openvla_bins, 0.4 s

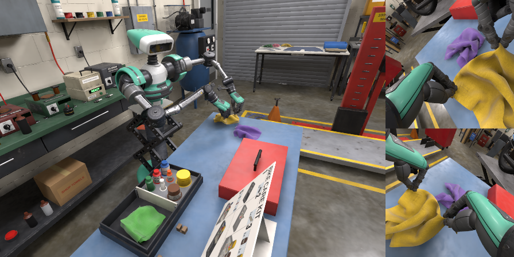R 201 -79 1286, 12 75 65, 95 10 -29, 0, tips 14 38 126, 22 50 126, 7 50 125, -10 43 56, -22 42 51. L 297 -109 1396, 0 89 45, -66 -34 67, 0, tips 15 -43 124, 24 -46 124, 6 -43 123, -10 -42 56, -22 -42 51. Base. Camera 663, -5 -87 -49

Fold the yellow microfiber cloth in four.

126 125 125 129 129 128 0 128 128 128 128 128 128 128 128 128 128 128 128 128 128 128 126 121 126 126 127 130 0 128 128 128 128 128 128 128 128 128 128 128 128 128 128 128 128 128 128
